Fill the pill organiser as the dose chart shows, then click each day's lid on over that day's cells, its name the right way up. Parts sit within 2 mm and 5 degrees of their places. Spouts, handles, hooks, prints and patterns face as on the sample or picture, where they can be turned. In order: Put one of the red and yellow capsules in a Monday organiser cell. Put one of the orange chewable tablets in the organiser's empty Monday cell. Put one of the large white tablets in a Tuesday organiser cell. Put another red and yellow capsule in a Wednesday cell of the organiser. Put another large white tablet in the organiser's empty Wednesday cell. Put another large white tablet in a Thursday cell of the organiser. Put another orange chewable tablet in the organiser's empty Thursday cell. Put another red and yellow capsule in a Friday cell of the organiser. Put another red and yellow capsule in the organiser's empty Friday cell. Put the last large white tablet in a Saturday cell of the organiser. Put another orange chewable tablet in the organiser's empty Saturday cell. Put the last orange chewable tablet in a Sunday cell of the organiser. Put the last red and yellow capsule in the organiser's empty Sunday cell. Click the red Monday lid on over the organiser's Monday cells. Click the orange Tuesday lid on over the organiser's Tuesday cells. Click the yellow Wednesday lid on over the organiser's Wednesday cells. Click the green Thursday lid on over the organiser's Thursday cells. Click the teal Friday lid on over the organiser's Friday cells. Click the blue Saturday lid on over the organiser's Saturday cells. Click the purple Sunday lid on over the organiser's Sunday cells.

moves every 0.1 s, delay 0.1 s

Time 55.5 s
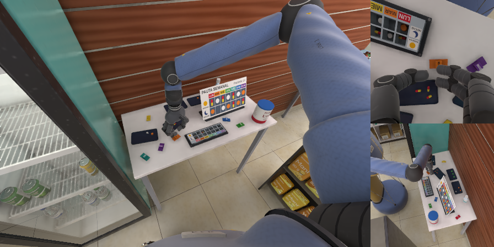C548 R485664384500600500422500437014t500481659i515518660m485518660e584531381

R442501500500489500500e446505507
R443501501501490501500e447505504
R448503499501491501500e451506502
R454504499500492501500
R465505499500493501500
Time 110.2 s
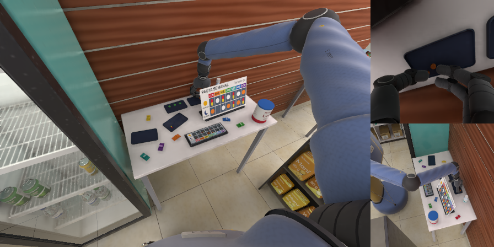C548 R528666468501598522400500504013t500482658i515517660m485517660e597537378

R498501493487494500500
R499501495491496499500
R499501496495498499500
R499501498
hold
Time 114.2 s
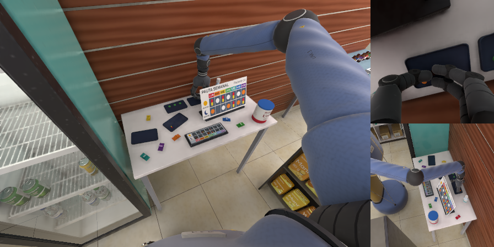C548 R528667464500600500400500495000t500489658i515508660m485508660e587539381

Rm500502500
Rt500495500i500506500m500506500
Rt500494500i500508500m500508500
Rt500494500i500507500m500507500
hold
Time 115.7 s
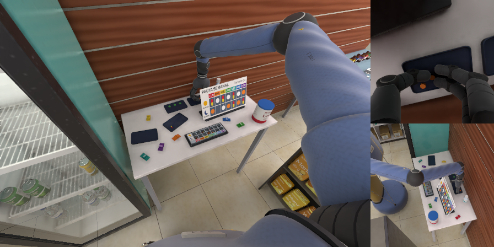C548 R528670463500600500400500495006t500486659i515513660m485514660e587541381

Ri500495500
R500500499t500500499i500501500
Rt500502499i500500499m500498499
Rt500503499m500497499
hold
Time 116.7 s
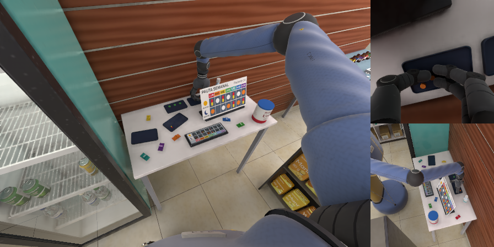C548 R528670463500600500400500495003t500486658i515510659m485513660e587541381

R499488498
R499491498
hold
hold
hold
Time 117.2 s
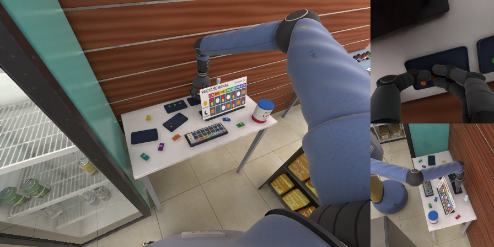C548 R528667463500600500400500495003t500486658i515510659m485513660e588539381

hold
R499488498
R499476497500499500500t500501500
R499462493500498500500
R500453487499497500500m500498499e507473494
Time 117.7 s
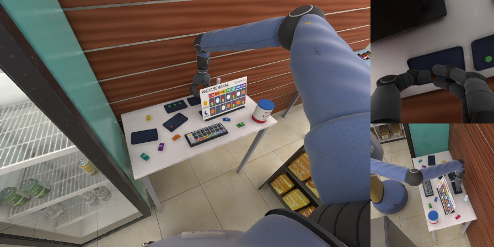C548 R527661462500600500400500494003t500486658i515510659m485513660e589536380

R500446482500495500500e510467492
R500445477500493499500e513468490
R501446473499491499500e515469488
R503449470499490500500e517471487
R504454464499489500500t500501500
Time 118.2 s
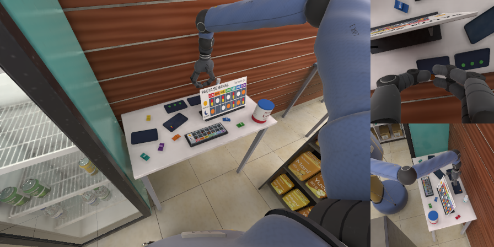C548 R528633451500600501402500481003t500486659i515510659m485513660e598518374

R508460458499488499500e525475482
R512473452499488499500e526471478
R515487447498490500500e530479478
R517504446498494500500e534497482
R518519449499497500500t500501499e533509486
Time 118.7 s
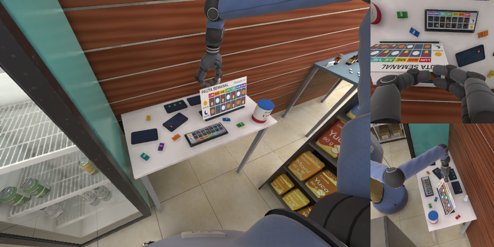C548 R534618427500600501407500462003t500486659i515510659m485513660e614503363

R517530453
R515533457e530527492
R513537459
R512540461
R512543463
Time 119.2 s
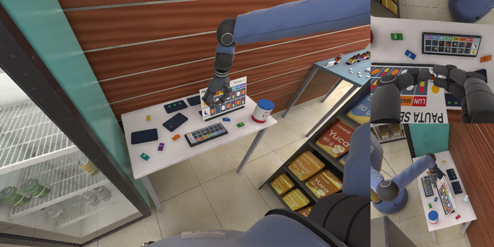C548 R542637403500600501408500461003t500486659i515510659m485513660e631512357

R511544467e515526497
R508543473e511524499
R506540478e507523501
R503532485e504521502
R501524492e504523502
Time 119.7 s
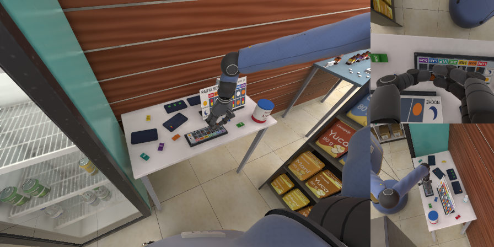C548 R547660388500600500408500461003t500486659i515510659m485513660e637525356

R500514496e506519500
R500506498
R500500499
hold
hold
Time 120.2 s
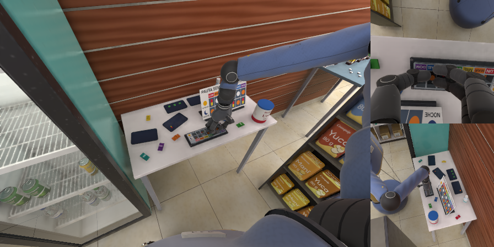C548 R547666387500600500408500461003t500486659i515510659m485513660e638532357

hold
R499500499
R499501499
R499501499t500501500m500499500
Rt500499500i500501500m500501500
Rt500497500i500503500m500502500
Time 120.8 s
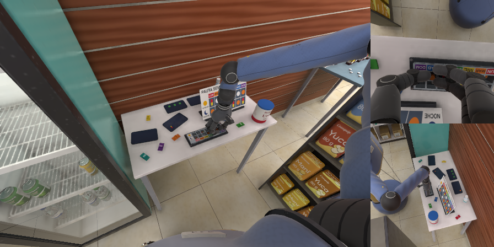C548 R547667387500600500408500461003t500486659i515510659m485513660e638532357

Rt500496500i500504500m500504500
Rt500495500i500505500m500505500
Rt500494500i500509501m500507500
hold
Rm500503500
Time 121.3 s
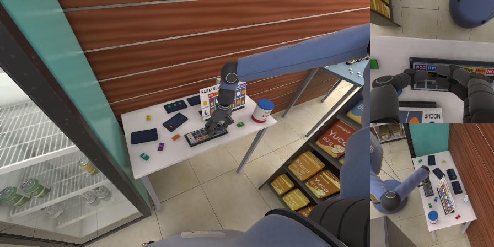C548 R547667387500600500408500461018t500479659i515518660m485520660e638532357

hold
hold
hold
R499489500500499500500t500502500i500499500m500499500
R499478502500497500500t500503499
R497465507499490499500t500502500
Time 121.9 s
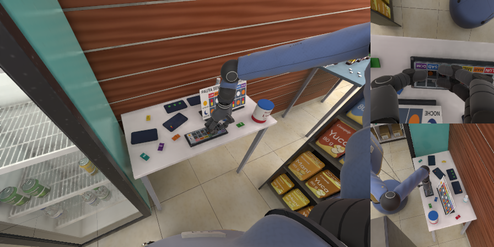C548 R547664388500600500409500460020t500478659i515521660m485521660e638531356

R494456514498484498500t500501500e491474501
R492452521497478498500e483468504
R492453526497473497500
R492456529497471497500
R492459530497469496500
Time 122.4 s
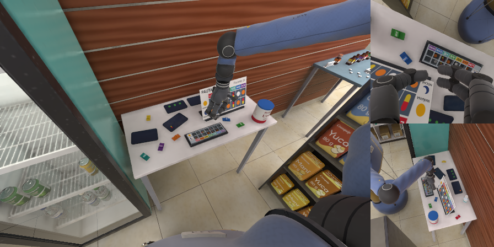C548 R544641398503600497430500428018t500480658i515520660m485521660e633517357

R493463532498467495500e468472510
R492467533499466495500e466471509
R492470533499465495500
R493474534499465495500
R493479535500464495500
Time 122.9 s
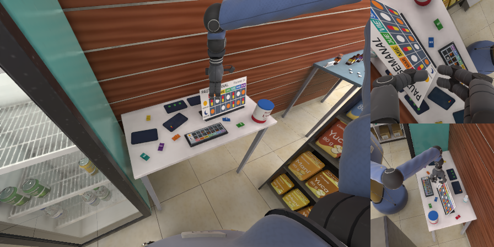C548 R541623417513599498487500401018t500480658i515520660m485521660e616502361

R493483537502463495500e470483506
R493488536503463495500
R494492536503463495500
R494498537503463495500
R494505537504463496500e488500504
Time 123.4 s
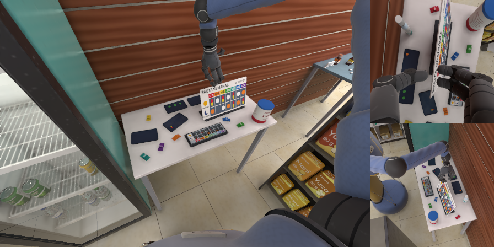C548 R538617438519598511554499416018t500480658i515520660m485521660e602494364

R493512537505463497500e499513506
R494517536505464498500e510528509
R495525535505465498500e519543512
R494532534506466499500e525555512
R495539531506470500500e525560511
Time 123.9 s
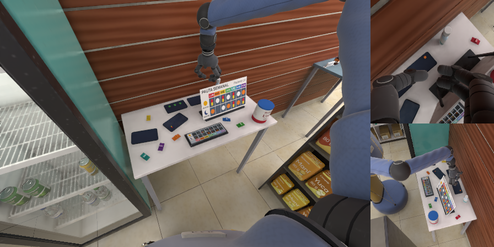C548 R535626459511596528595499468018t500480658i515520660m485521660e602503368

R495543528505472500500e518551508
R495547525505475501500e509540507
R495549521504479501500
R496547515503485501500
R497543510503489502500
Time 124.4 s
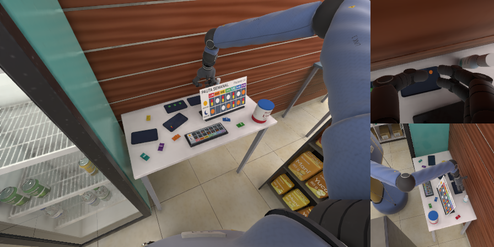C548 R532651473496594535599499514018t500480658i515520660m485521660e607525373

R498535505502493502500
R500525502502497501500
R500514499
R499506498
hold
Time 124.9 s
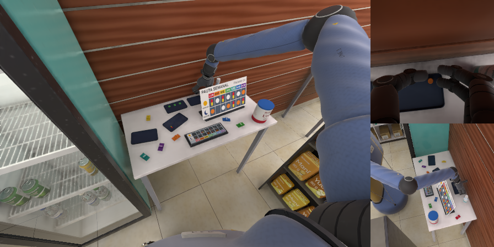C548 R531665476492593537597500523018t500480658i515520660m485521660e606535375

hold
hold
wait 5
R499501498
R498503497
R498504497
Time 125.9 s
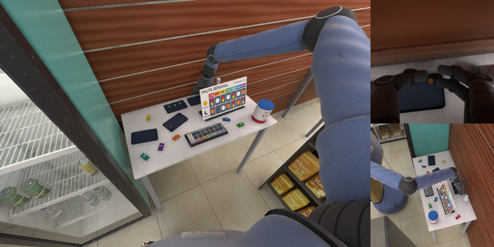C548 R531666476492593537597500522018t500480658i515520660m485521660e606536375

R499502498
R498500499
R496499499
R495498498
R495498498
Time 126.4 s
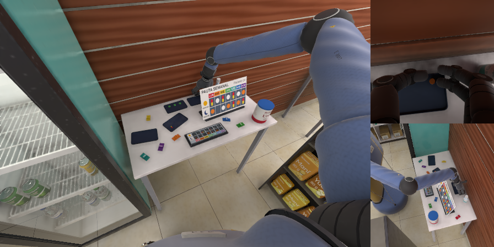C548 R530668476492593537597500522018t500480658i515520660m485521660e606537375

R494498497
R492498497
R490498497
R490498497
R495497497
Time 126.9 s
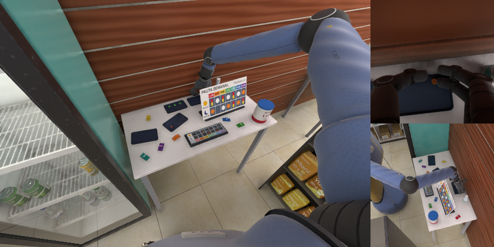C548 R527668475492593537597500522018t500480658i515520660m485521660e604537376

R499495499
R501492500
R501492501
R501494501
R500496501
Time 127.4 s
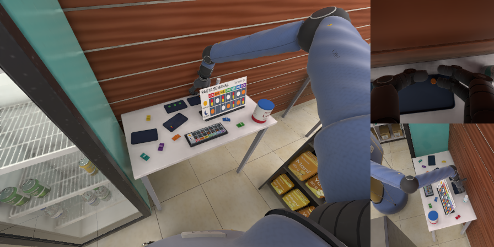C548 R526666475492593537597500522018t500480658i515520660m485521660e603536376

hold
hold
hold
R503493496499503500500
R508488492499507500500
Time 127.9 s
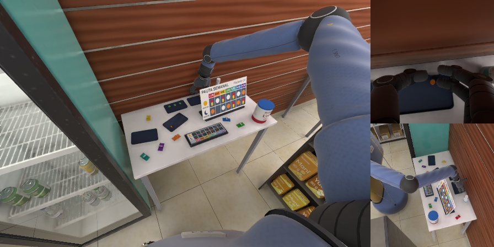C548 R526665475492593537598500522018t500480658i515520660m485521660e603536376

R511488488498518500500e497497501
R512492486496529500500e487500505
R509494486494534500500e480504508
R508496488494537500500e476506509
R507497489494538501500e476510509
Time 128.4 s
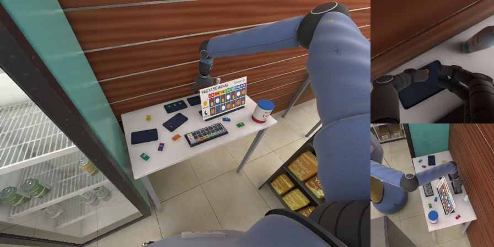C548 R533661469506595530597501477018t500480658i515520660m485521660e602534376

R506497490495538502500
R505496492495538502500
R503496494495538503500e475507508
R500498495496537504500e475501507
R500497496497537504500e476497506
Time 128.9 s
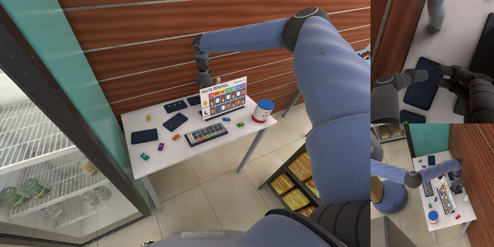C548 R536660465516598512558501418018t500480658i515520660m485521660e592537380

R499497497497537504500e481504505
R498498499498538505500e486507504
R496500500500538505500e490507503
R495501501500537505500e495511502
R493502503501537506500e499518502
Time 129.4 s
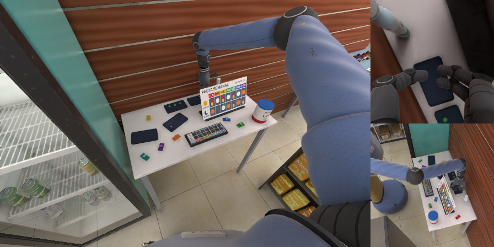C548 R535660464511599499490500400018t500480658i515520660m485521660e586537381

R492504505502536505500e497513502
R491506506502533504500e495511502
R490508506503529504500e496516502
R492510505502522503500e497518502
R494509505502515502500
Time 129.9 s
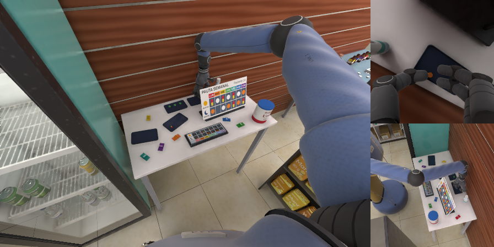C548 R530665467502600499435500424018t500480658i515520660m485521660e586543382

R496507502502508501500
R498503500
R499499499
R499499498500500500500
hold
hold
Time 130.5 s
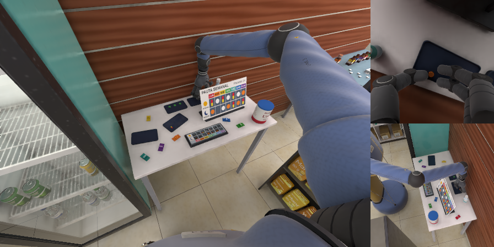C548 R529668469500600500427500432018t500480658i515520660m485521660e586547382

R500498499
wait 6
R500501499
R501504499t500501499i500499499m500499499
R501504499t500502499
R500503499t500502500i500497500m500497500
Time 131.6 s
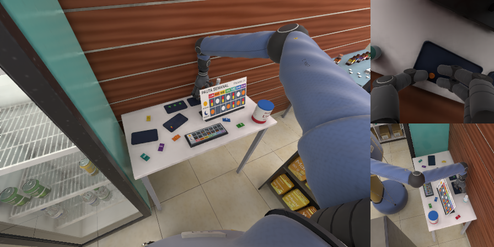C548 R529670469500600500427500432017t500480658i515520660m485520660e586548382

R499502499t500503501i500496501m500496501
Rt500503501i500496501m500496501
R500499499t500503500i500495500m500495500
R500500499t500503500i500495500m500495500
Rt500503500i500495500m500495500
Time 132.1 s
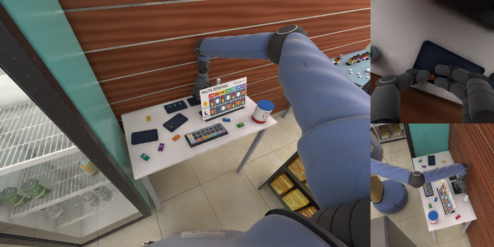C548 R529671469500600500427500432008t500484658i515514660m485515660e586549382

Rt500503500i500495500m500495500
Rt500499500i500495500m500500499
Rt500500499i500500499m500498499
Rt500501499i500501499
R500499499
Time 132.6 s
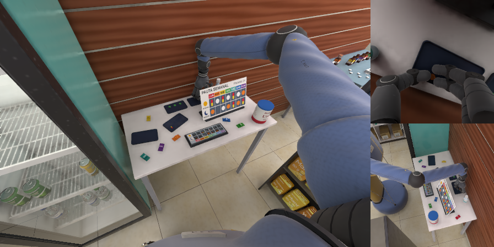C548 R529671469500600500427500432004t500485658i515509660m485514660e586549382

R500497499t500502499i500499500m500497499
R500495499i500499500
R500491499
R499488498
R499491498
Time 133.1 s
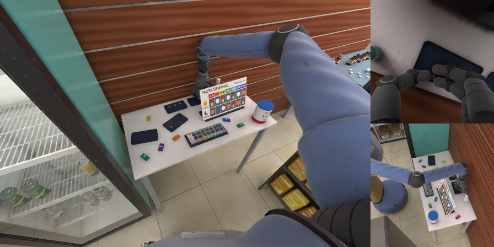C548 R529669469500600500427500432003t500486658i515509659m485513660e586548382

hold
hold
hold
hold
R500488497
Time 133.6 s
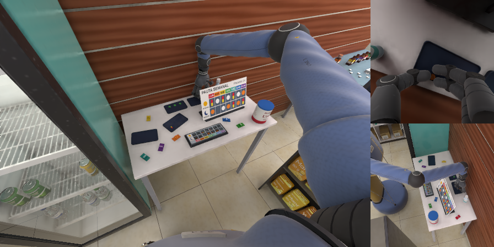C548 R529668469500600500427500432003t500486658i515509659m485513660e586547382

R500477495i500501500
R500463490500501500500e506479497
R500453484500502500500e509464494
R502447478500503500500t500501500e516462491
R502446473499503500500e518468490
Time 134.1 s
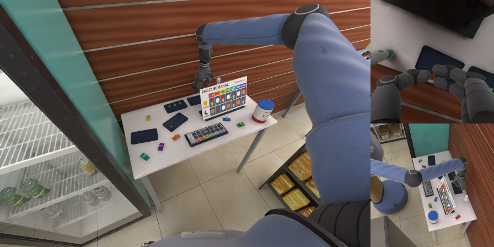C548 R530650464500600501426501433003t500486658i515510659m485513660e591535380

R503448470499504500500m500498500e520473489
R503450468499505500500
R505453464499506500500
R506457460499506499500m500498499e524479485
R509467455499508499500e524471481
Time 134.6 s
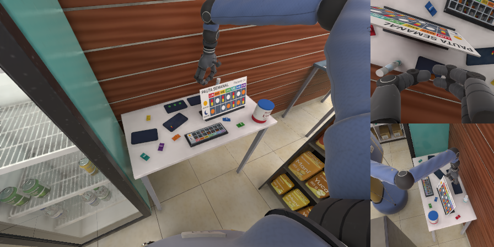C548 R532624447500600501420501440004t500485659i515510659m485513661e606519372

R513481449498509500500e529473478
R516500448498509500500e534492480
R518516450499508500500e535510484
R518530454499506500500e533520487
R517536458498505500500e530523489
